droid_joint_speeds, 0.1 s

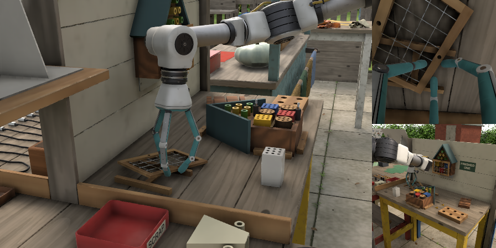R joints 68 21 -66 53 -113 83 81, 691 -84 878, 7 10 -99, -60 80 4, 32, tips 0 -22 200, 19 11 200, -20 11 200. Torso joints 421. Base. Camera 738 821 1310, -9 -94 -34, -99 10 -2

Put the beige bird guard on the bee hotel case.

[0.00, 0.00, 0.00, 0.00, 0.00, 0.00, 0.00, 0.88, 0.000, 0.017, 0.000, -0.011, -0.006, 0.000, 0.011, -0.015, 0.000, 0.000, 0.000, 0.000, 0.00]
